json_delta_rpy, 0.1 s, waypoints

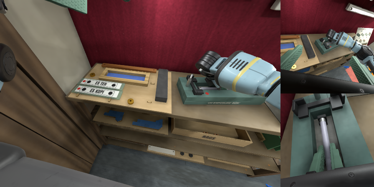R 683 -324 49, 15 -70 -70, -98 -20 -1, 14. L 376 112 413, 70 -58 -42, -54 -81 21, 110. Base. Camera 211 17 426, 67 14 -73, 20 -98 0

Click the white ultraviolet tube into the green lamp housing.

{"right": {"position": {"x": 0.3, "y": -1.0, "z": -14.9}, "rotation": {"roll": 1.5, "pitch": 0.6, "yaw": 0.0}, "grip": 0.08}, "left": {"position": {"x": 1.4, "y": -0.4, "z": -0.3}, "rotation": {"roll": 0.0, "pitch": 0.1, "yaw": 0.0}}}
